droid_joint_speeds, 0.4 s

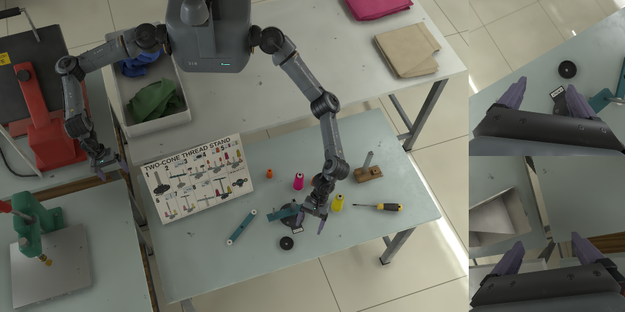R joints 59 71 -61 99 -75 1 -80, 483 -387 174, 17 28 -94, 27 -94 -23, 94. L joints 42 44 -28 62 -62 -24 -128, 657 418 98, 49 -19 -85, -38 -93 0, 78. Torso joints 378. Base. Camera 1384 242 1899, -50 -7 -86, -6 100 -4

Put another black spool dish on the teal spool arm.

[0.00, 0.00, 0.00, 0.01, 0.00, 0.00, 0.00, 0.00, 0.49, -0.49, -0.40, -0.99, 0.09, 0.34, -0.83, 0.17, 0.000, 0.000, 0.000, 0.000]
